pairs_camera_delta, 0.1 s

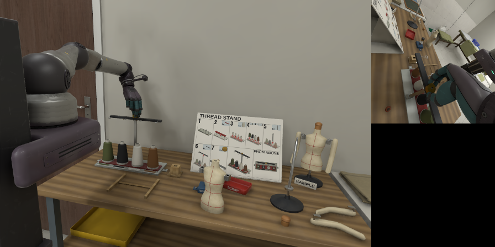R -246 -47 1178, -5 97 25, 54 24 -81, 20, tips 13 27 124, 24 62 125, 6 63 125, -10 42 56, -22 42 51. Base. Camera 507, 5 -97 -24

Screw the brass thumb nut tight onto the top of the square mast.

position x=+0 y=-4 z=-1 rotation rx=+0.0 ry=-10.9 rz=-3.0 grip=+2 thumb thumb_x=+0 thumb_y=-2 thumb_z=+0 index index_x=+0 index_y=+3 index_z=+0 middle middle_x=+0 middle_y=+3 middle_z=+0 ring ring_x=+0 ring_y=+0 ring_z=+0 little little_x=+0 little_y=+0 little_z=+0 | base forward=+0 left=+0 turn_left=+0.0
